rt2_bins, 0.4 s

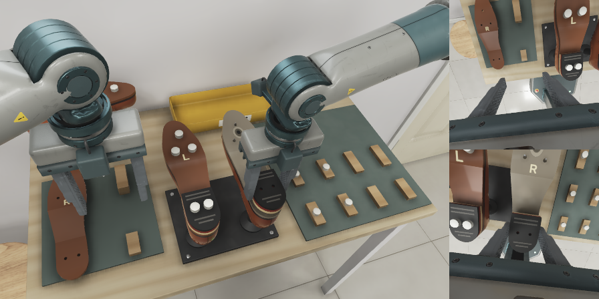R 412 97 177, 0 0 -100, 18 -98 0, 63. L 368 373 257, 0 -1 -100, 18 -98 1, 83. Base. Camera 77 268 736, 61 -14 -78, -14 -99 7

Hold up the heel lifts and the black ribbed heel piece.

0 128 128 149 128 128 128 151 128 128 128 128 128 128 89 128 128 128
